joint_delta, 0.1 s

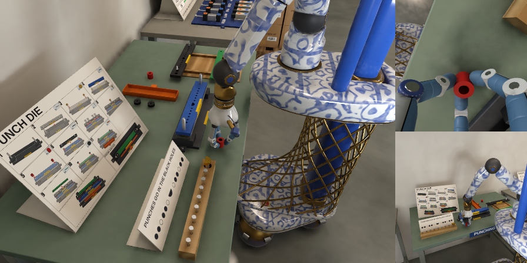R joints -75 44 -24 115 36 29 26, 294 342 854, 0 0 -100, 100 -1 0, 19, tips 0 -15 146, 19 10 146, -14 9 146. Torso joints 593. Base. Camera 227 1063 1530, 15 -73 -66, -98 -20 0

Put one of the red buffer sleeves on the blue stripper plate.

R501476470480470548509485t500507497i491496496m508495496
